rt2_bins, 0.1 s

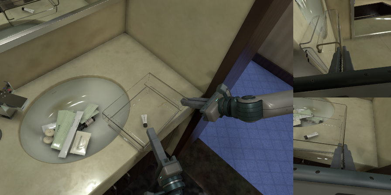R 587 127 886, 49 59 -64, 77 -64 0, 5. L 428 270 914, 94 35 -1, 1 1 100, 5. Camera 79 358 1614, 58 -8 -81, 1 -99 11

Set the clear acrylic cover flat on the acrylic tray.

0 128 128 125 127 128 128 255 128 128 125 128 128 128 254
